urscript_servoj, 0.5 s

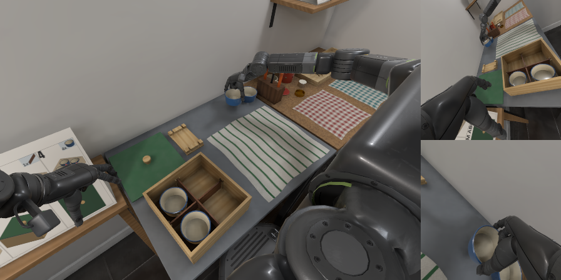R joints 63 43 -76 68 59 -43 24, 618 -300 81, 1 0 -100, 99 13 0, 62, tips 14 -5 124, 15 100 125, 6 44 64, -10 41 57, -21 41 52. L joints 81 83 -84 96 121 -67 -60, 399 397 242, 0 -1 -100, -42 91 -1, 96, tips 15 12 123, 24 -105 125, 6 -107 125, -10 -40 66, -22 -39 60. Torso joints 375. Base. Camera 60 329 692, 50 -42 -75, -66 -75 -2
servoj([1.0947, 0.7527, -1.3233, 1.1885, 1.0221, -0.7475, 0.4239]) # right
rq_move(91) # right
set_thumb([0.014, -0.005, 0.124]) # right
set_index([0.015, 0.100, 0.125]) # right
set_middle([0.006, 0.044, 0.064]) # right
set_ring([-0.010, 0.041, 0.057]) # right
set_little([-0.021, 0.041, 0.052]) # right
servoj([1.4207, 1.4558, -1.4601, 1.6786, 2.1064, -1.1619, -1.0469]) # left
rq_move(0) # left
set_thumb([0.015, 0.012, 0.123]) # left
set_index([0.024, -0.105, 0.125]) # left
set_middle([0.006, -0.107, 0.125]) # left
set_ring([-0.010, -0.040, 0.066]) # left
set_little([-0.022, -0.039, 0.060]) # left
set_torso([0.375])
set_base([0.000, 0.000, 0.0000])

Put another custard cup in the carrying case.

servoj([1.2082, 0.8665, -1.3154, 1.5058, 1.0831, -0.9334, 0.4374]) # right
rq_move(131) # right
set_thumb([0.016, 0.016, 0.127]) # right
set_index([0.016, 0.080, 0.129]) # right
set_middle([0.006, 0.045, 0.063]) # right
set_ring([-0.011, 0.042, 0.056]) # right
set_little([-0.022, 0.042, 0.051]) # right
servoj([1.4225, 1.4549, -1.4588, 1.6774, 2.1061, -1.1645, -1.0453]) # left
set_index([0.024, -0.106, 0.124]) # left
set_middle([0.006, -0.106, 0.125]) # left
set_ring([-0.010, -0.041, 0.067]) # left
set_little([-0.021, -0.039, 0.060]) # left
set_torso([0.374])
set_base([0.000, 0.000, -0.0002])
